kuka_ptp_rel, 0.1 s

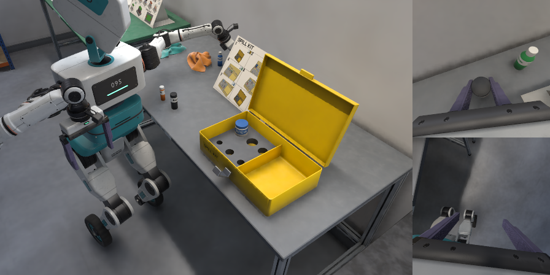R joints 114 60 -80 121 -63 109 -113, 332 -248 198, 0 0 -100, 0 -100 0, 128. L joints 107 133 -91 85 67 -67 17, 110 850 56, 25 52 -82, 90 -43 0, 47. Torso joints 253. Base. Camera 1190 -594 994, -52 55 -65, 73 68 -1

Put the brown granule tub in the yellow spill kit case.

R: PTP_REL {A1 0.01, A2 -0.08, A3 -0.01, A4 -0.01, A5 0.01, A6 0.00, A7 0.06}
L: PTP_REL {A1 -1.30, A2 0.12, A3 2.82, A4 0.93, A5 0.77, A6 -2.12, A7 0.10}
L: GRIP(38.7)
